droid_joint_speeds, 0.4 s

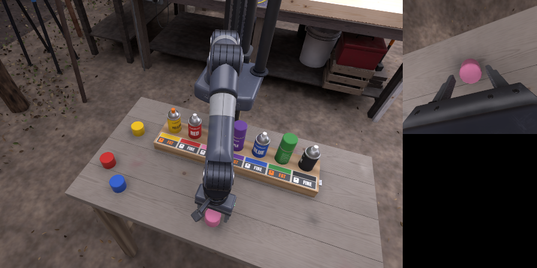R joints -17 73 35 0 72 16, 685 186 50, 0 0 -100, 1 -100 0, 74. Torso joints 554. Base. Camera 1019 262 820, -62 -23 -75, -37 93 2

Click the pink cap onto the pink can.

[0.00, 0.04, 0.00, 0.00, -0.04, 0.00, 0.33, 0.000, 0.000, 0.000, 0.000]
